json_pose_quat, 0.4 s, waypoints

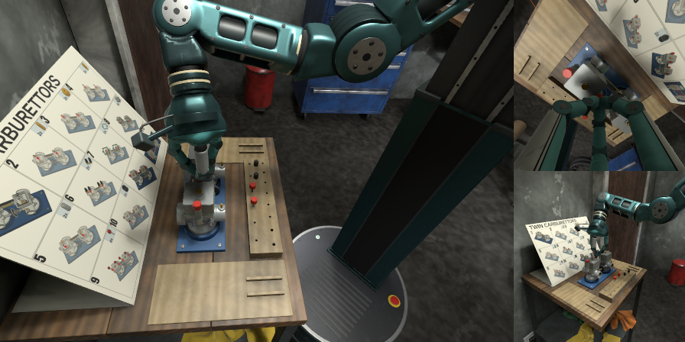R 465 -273 144, 1 0 -100, -42 -91 0, 0, tips 0 -8 151, 6 3 151, -6 4 151. Base. Camera 657 40 520, -52 -46 -72, -72 69 8
{"arm": {"position": [0.465, -0.273, 0.144], "rotation": [0.000, 0.977, -0.215, 0.004], "gripper": 0.000, "thumb": [0.000, -0.008, 0.151], "index": [0.006, 0.003, 0.151], "middle": [-0.006, 0.004, 0.151]}, "base": [0.000, 0.000, 0.000]}

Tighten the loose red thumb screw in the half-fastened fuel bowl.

{"arm": {"position": [0.464, -0.273, 0.133], "rotation": [0.003, 0.789, -0.614, 0.002], "thumb": [0.000, 0.002, 0.146], "index": [-0.007, -0.004, 0.142], "middle": [0.007, -0.004, 0.142]}}
